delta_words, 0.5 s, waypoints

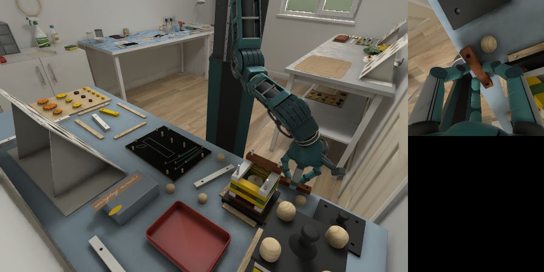R 287 470 436, 0 100 1, -100 0 2, 26, tips 0 -20 152, 20 11 152, -18 10 151. Base. Camera 501, 2 58 81, 100 -3 0

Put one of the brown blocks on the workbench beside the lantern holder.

R down 14 tipaway 0 close 15t500502499i496497499m503500499 B500500500
